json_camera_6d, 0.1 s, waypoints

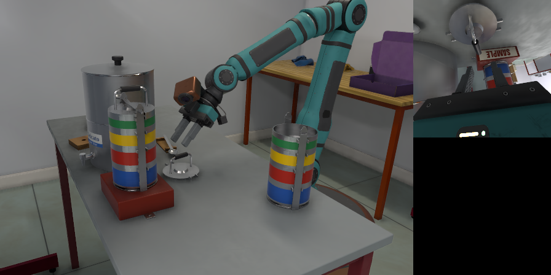R -76 7 1065, -54 81 -22, 68 26 -69, 40. Camera 481, 2 -94 -34
{"arm": {"position": [-0.076, 0.007, 1.065], "rotation": [0.502, 0.520, 0.691, 0.676, 0.264, -0.688], "gripper": 0.040}}

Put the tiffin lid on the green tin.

{"arm": {"position": [-0.079, 0.035, 1.077], "rotation": [0.501, 0.519, 0.692, 0.676, 0.265, -0.688], "gripper": 0.040}}
